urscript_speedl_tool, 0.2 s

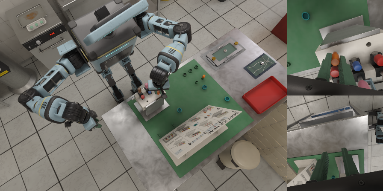R -300 898 211, 22 98 -1, -56 13 82, 29. L 28 948 405, 0 100 0, -100 0 -7, 16. Base. Camera 1180, -6 93 38, 100 6 0

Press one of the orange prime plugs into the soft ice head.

speedl(in_tool([0.000, 0.000, 0.000, 0.00, 0.00, 0.00]), a=5) # right
rq_move(189) # right
speedl(in_tool([0.003, 0.004, 0.033, 0.00, 0.00, 0.00]), a=5) # left
rq_move(255) # left
set_base([0.000, 0.000, 0.00])
